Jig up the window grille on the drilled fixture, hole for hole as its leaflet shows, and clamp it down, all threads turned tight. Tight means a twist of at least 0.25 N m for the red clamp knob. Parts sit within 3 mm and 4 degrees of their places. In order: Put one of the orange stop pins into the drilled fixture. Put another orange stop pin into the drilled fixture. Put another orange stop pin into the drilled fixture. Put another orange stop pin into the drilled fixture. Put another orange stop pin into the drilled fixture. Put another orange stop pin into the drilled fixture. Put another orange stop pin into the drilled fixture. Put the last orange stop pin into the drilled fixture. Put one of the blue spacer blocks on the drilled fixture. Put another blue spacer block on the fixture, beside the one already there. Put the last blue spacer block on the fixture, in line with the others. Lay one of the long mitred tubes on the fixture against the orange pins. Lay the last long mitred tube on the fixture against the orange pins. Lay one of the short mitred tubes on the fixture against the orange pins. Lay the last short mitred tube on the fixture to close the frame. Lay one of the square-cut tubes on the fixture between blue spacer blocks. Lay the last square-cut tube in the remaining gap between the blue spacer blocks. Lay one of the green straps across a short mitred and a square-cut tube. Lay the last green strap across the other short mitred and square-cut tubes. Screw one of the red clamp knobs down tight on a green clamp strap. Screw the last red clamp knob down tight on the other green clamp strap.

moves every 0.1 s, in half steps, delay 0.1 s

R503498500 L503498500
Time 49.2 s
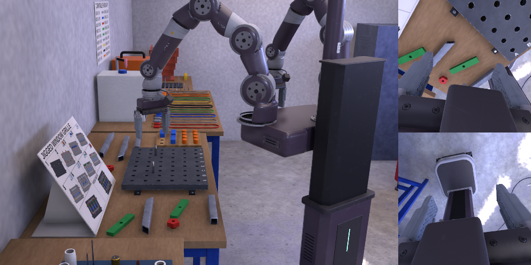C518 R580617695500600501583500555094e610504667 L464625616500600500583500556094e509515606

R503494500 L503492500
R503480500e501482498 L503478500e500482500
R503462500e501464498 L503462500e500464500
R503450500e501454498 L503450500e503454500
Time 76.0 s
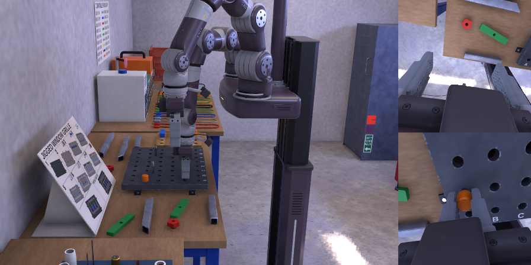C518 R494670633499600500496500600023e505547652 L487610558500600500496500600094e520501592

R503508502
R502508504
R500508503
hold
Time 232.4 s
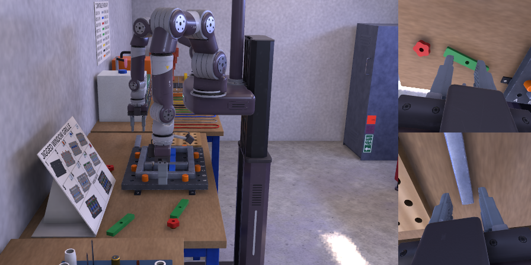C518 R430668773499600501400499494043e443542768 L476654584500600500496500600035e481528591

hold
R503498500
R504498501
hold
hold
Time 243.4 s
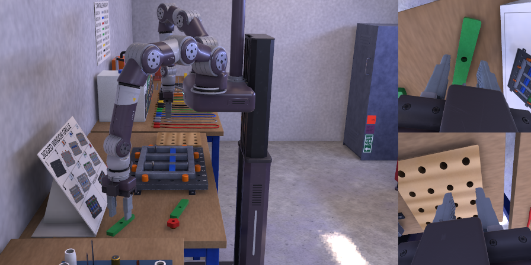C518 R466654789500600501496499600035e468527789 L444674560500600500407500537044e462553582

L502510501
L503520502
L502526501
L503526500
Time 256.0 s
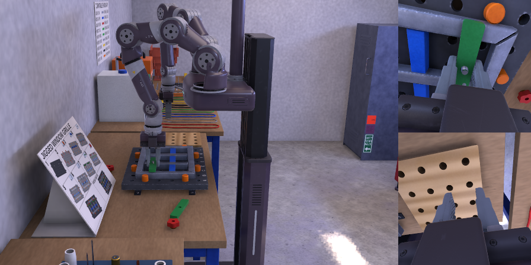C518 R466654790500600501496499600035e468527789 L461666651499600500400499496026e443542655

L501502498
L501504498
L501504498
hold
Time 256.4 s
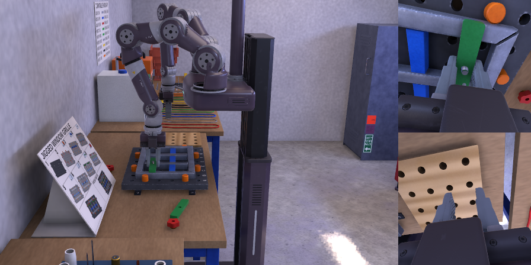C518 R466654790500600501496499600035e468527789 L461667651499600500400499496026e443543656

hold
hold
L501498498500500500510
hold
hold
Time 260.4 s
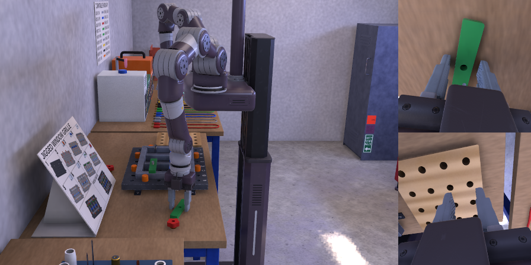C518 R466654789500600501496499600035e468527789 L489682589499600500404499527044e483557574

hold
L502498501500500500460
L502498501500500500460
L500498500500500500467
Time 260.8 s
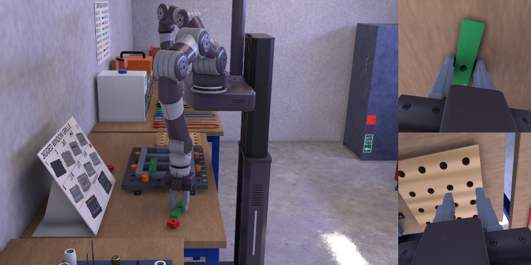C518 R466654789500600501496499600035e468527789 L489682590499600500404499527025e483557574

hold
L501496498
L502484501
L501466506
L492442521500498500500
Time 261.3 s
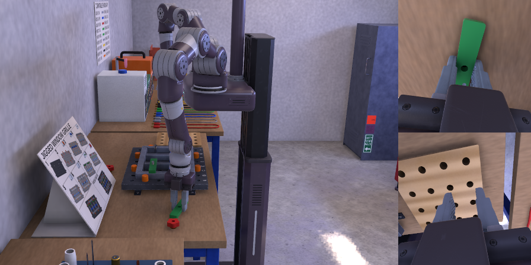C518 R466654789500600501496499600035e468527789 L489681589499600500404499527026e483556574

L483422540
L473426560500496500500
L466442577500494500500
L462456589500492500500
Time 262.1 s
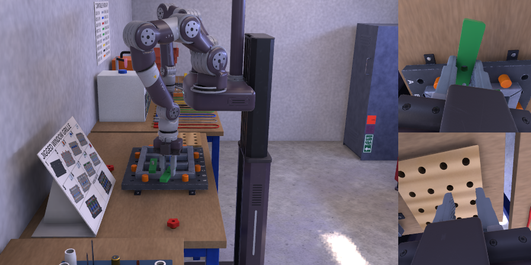C518 R466654789500600501496499600035e468527789 L477660616500600499402500519026e456538604

L470492602503492502500
L471494603502492501500
L473498604503492500500
L474498603504492501500
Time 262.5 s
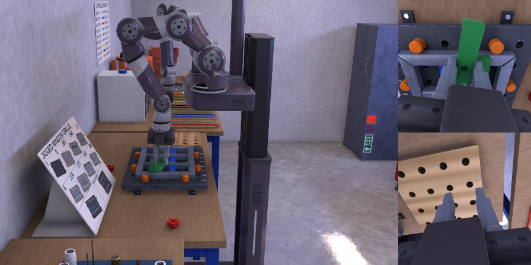C518 R466654790500600501496499600035e468527789 L469659638499600498401499513026e445536638

L476498604503492502500
L478498603502492501500
L480498605503492500500
L483498604503492500500
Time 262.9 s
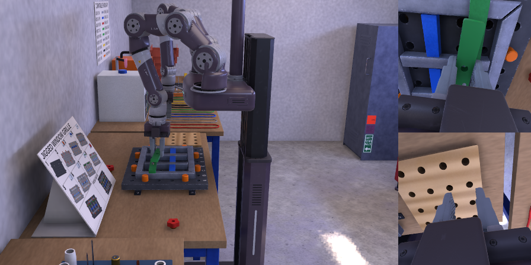C518 R466654790500600501496499600035e468527789 L464659660499600499400499506026e450533667

L486498604503492500500
L487498605503492500500
L488498603502492501500
L491498593502494501500
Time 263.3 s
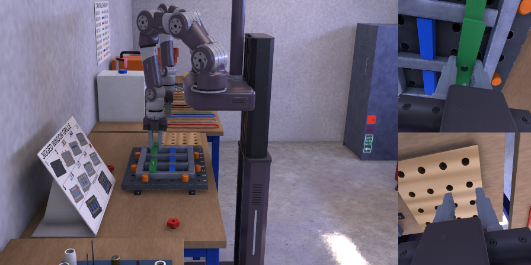C518 R466654790500600501496499600035e468527789 L460659685499600499400499499026e462532688

L493496577503494500500
L494496555
L497496535502498501500
L500496517
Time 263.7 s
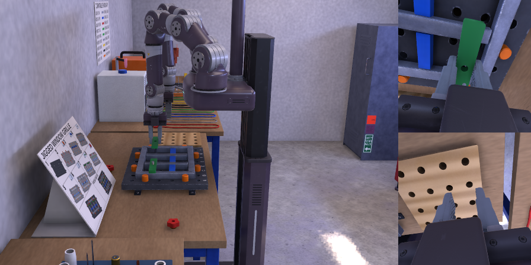C518 R466654790500600501496499600035e468527789 L458659699500600500400500496026e464532694

hold
hold
L502498497
hold
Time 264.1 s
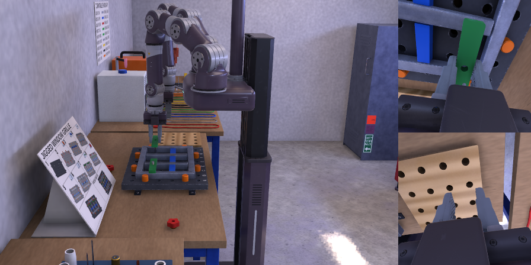C518 R466654790500600501496499600035e468527789 L458659702499600500400499496026e465532696

hold
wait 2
L504498495
hold
L504496495
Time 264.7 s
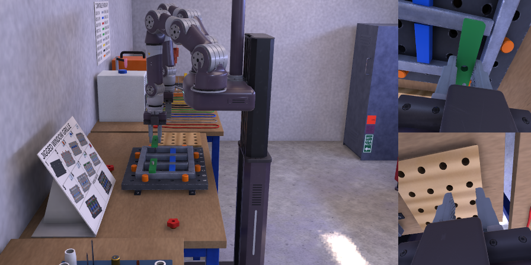C518 R466654790500600501496499600035e468527789 L458659701499600500400499496026e464532696

hold
hold
L502498497
L502500497
L503504500
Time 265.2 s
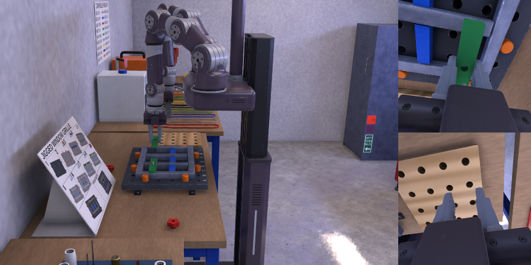C518 R466654790500600501496499600035e468527789 L458659701499600500400499496026e464532696

L504506501
L503506500
L501506498
L502508497
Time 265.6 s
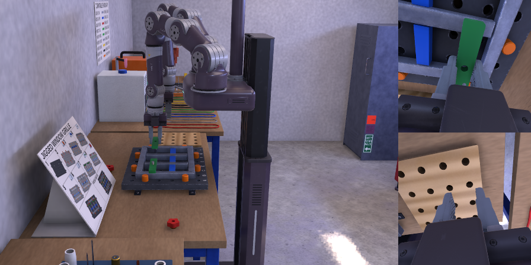C518 R466654790500600501496499600035e468527789 L458660702499600500400499496026e464534696

L502508497
L504506498
L502506497
L501508498
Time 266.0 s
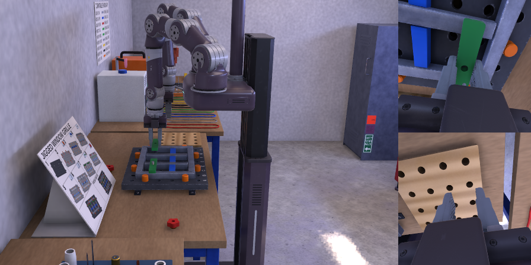C518 R466654790500600501496499600035e468527789 L458663701499600500400499496026e464536697

L502508497
L502508497
L501508498
L504508498
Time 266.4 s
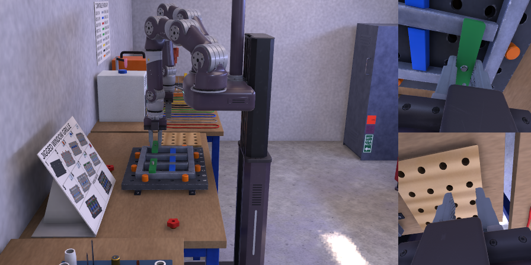C518 R466654790500600501496499600035e468527789 L458665701499600500400499496026e464539697

L502506497
L501506498
L501504498
hold
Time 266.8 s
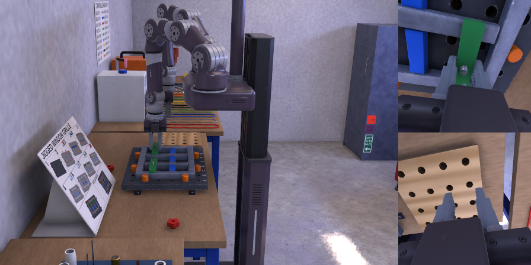C518 R466654790500600501496499600035e468527789 L458667701499600500400499496026e464541697

hold
hold
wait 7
L501498498500500500510
hold
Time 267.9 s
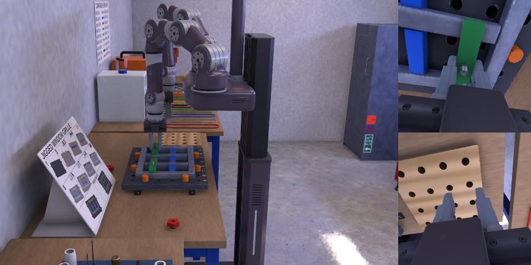C518 R466654790500600501496499600035e468527789 L458667701499600500400499496026e464541697

hold
hold
L504496498
L502486497
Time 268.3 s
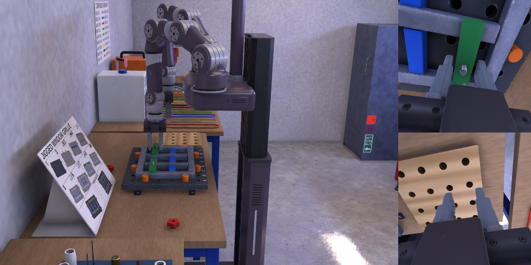C518 R466654790500600501496499600035e468527789 L458667702499600500400499496036e464540697

L498472493500500500520
L479456482501500498500
L455450470502500497500
L434464459504500498500
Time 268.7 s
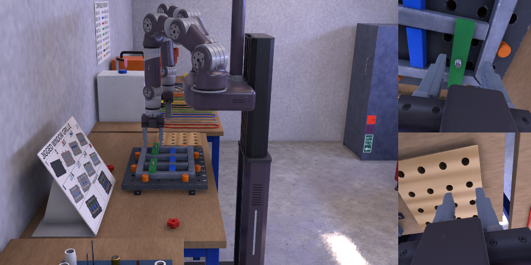C518 R466654790500600500496500600035e468527789 L455660700500600500400500496056e462535694

L422484447
L416496445
L416502445
L415506447502500501500
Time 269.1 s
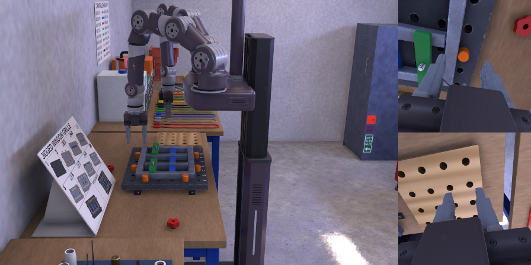C518 R466654790500600501496499600035e468527789 L437657689501600502400501496056e453532681

L418514447
L419528448
L426538453498500503500
L445548464
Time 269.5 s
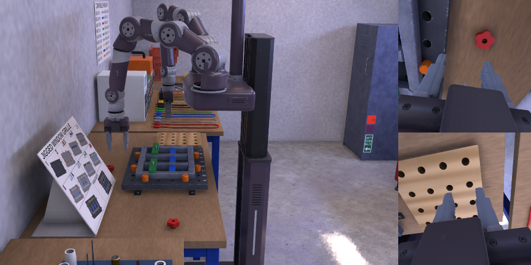C518 R466654790500600501496499600035e468527789 L418662677501600503400501496056e442540667

L465550477495500504500
Re499500502 L485540487e497546498
L496524495
L501510498
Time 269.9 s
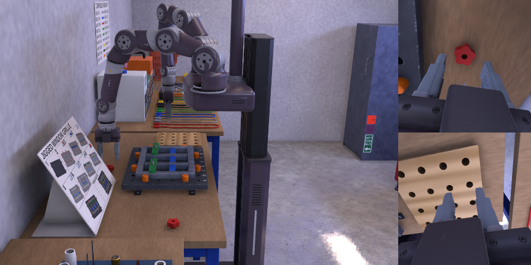C518 R466654790500600500496499600035e468527789 L413671674500600500400500496056e440550666

L501502498
hold
hold
L501508498
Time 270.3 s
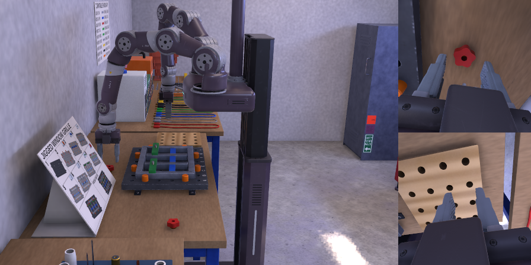C518 R466654790500600501496499600035e468527789 L413671674500600500400500496056e440550666

L501518498499502502500
L502526497
L502526497
L501526498
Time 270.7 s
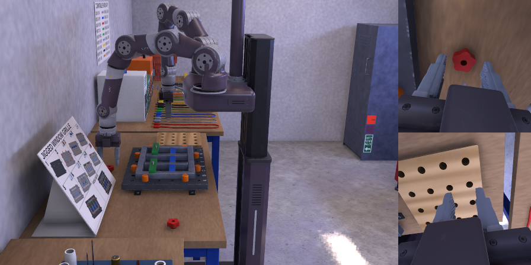C518 R466654790500600501496499600035e468527789 L413676674499600499400499497056e440554666

L501522498
L501518498
L503514500
L501508498
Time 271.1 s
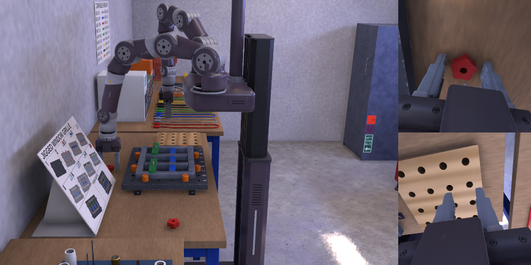C518 R466654790500600501496499600035e468527789 L413681674499600499400499497056e440559666

hold
hold
hold
L503498500500500500460
L503498500500500500460
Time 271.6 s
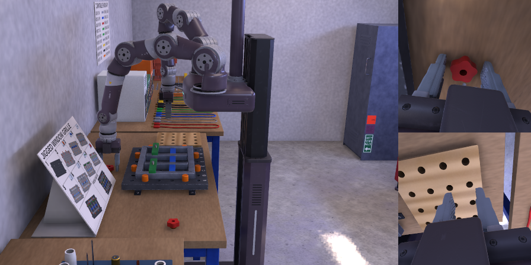C518 R466654790500600501496499600035e468527789 L413681674499600500400499497056e440560666

L501498498500500500460
L501498498500500500490
L504488498500500500490
L506472499502500501490
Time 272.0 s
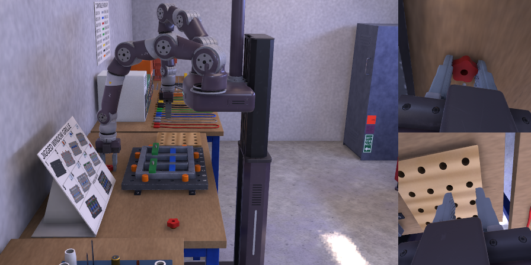C518 R466654790500600501496499600035e468527789 L413681674499600499400499497036e440560666

L515450506
L533428517
L555422530
L576434539500500497500
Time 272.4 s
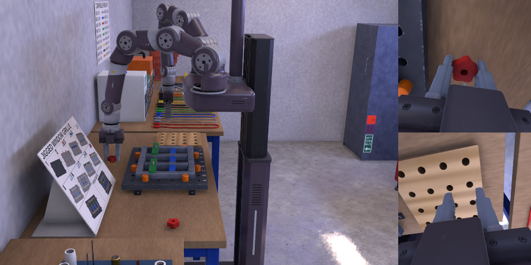C518 R466654790500600501496499600035e468527789 L417670677498600500400498497036e442549668

L589450548
L596464551
L600476554
L600484554500498497500
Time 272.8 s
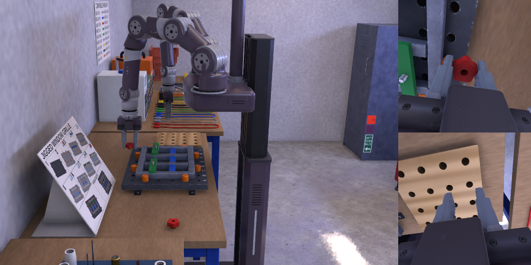C518 R466654790500600501496499600035e468527789 L438660689498600500400498497036e454534681

L595490550
L585496543
L568498533
L546500522
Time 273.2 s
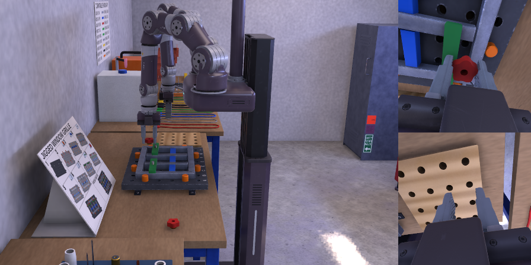C518 R466654790500600501496499600035e468527789 L454658699499600499400499496036e463533689

L526500512
hold
hold
hold
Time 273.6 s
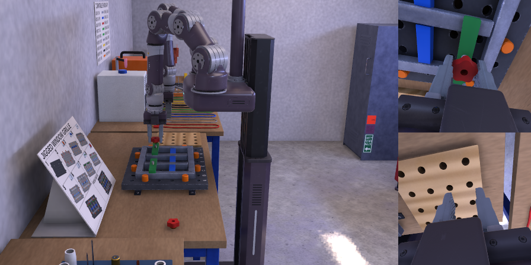C518 R466654790500600501496499600035e468527789 L458658701500600500400500496036e467532693

L501500498
L504504498
L504508498
L501510498
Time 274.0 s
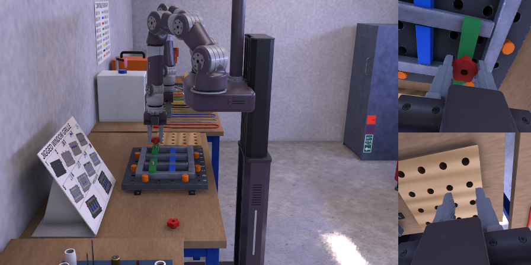C518 R466654790500600501496499600035e468527789 L458659701500600500400500496036e467533693

L501510498
L501510498
L501508498502500501500
L501508498
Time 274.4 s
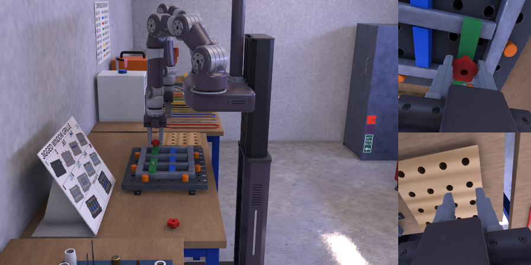C518 R466654790500600501496499600035e468527789 L458662701500600500400500496036e467535693

L502506497
L501498498
hold
hold
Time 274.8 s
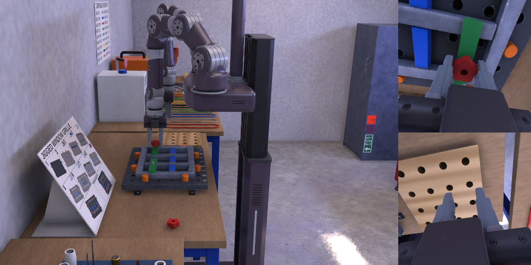C518 R466654790500600501496499600035e468527789 L458662701500600500400500496036e467536693

hold
hold
hold
L501498498500546500500
L501498498500592500500
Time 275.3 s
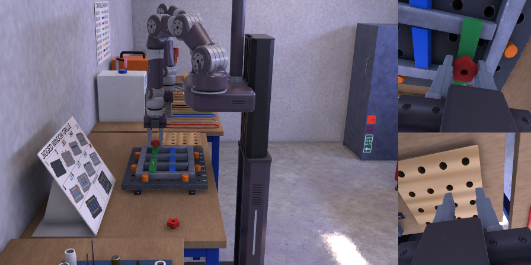C518 R466654790500600501496499600035e468527789 L458662701499600500400499500036e467536693

L503498500500610500500
L503498500500610500500
L503498500500608500500
L504498498500610500500
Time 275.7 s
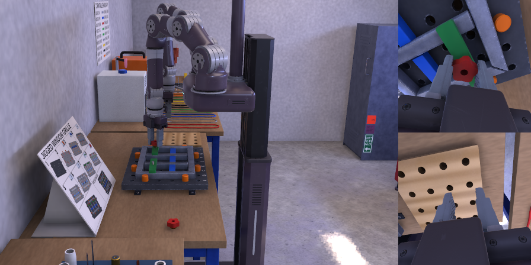C518 R466654790500600501496499600035e468527789 L458662701499600500423500564036e466536694

L504498498500610500500
L504498498500612500500
L504498498499610502500
L504498498499612502500
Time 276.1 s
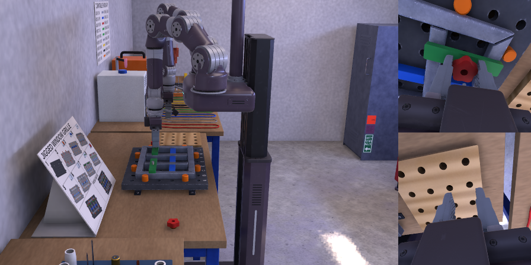C518 R466654790500600501496499600035e468527789 L458662701500600500495500600036e466536694

L504498498499610502500
L504498498497610500500
L502498497497608500500
L502496497499610502500
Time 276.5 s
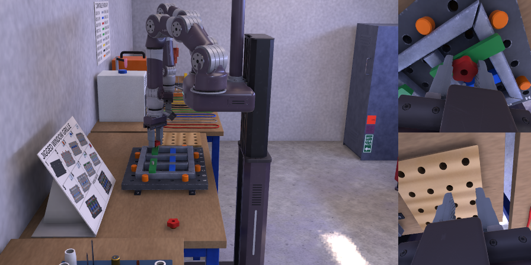C518 R466654790500600501496499600035e468527789 L458662701500600500578500563036e465536694

L504496495499610502500
L504496495499608502500
L504496495499608502500
L502496497499610502500
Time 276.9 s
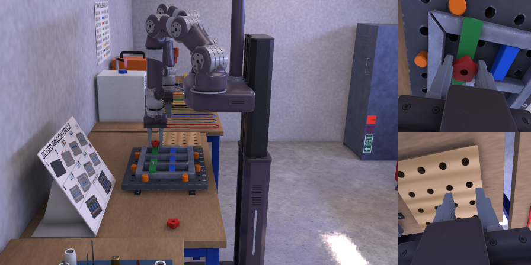C518 R466654790500600500496500600035e468527789 L458662701500600500599500486036e465536694

L502496497499612502500
L502496497499610502500
L502496497499610502500
L502496497499608502500
